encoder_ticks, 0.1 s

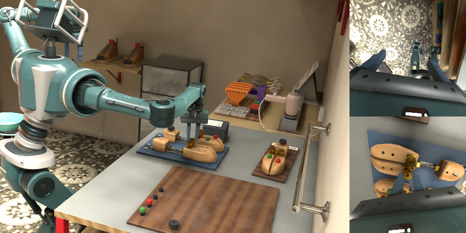R joints 81 72 -78 97 -93 94 154, 444 -417 91, 0 -1 -100, -76 65 0, 23. L joints 0 126 31 118 -44 95 -139, 301 288 316, 0 0 -100, 0 -100 0, 110. Torso joints 318. Base. Camera -756 -1481 728, 68 66 -32, 72 -69 7
2974,2871,1157,3146,995,3116,3801,23,2048,3483,2403,3396,1548,3129,467,110,318,0,0,2048

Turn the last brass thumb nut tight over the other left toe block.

3013,2872,1112,3146,1006,3108,3892,19,2048,3484,2404,3394,1550,3131,466,110,316,0,0,2048
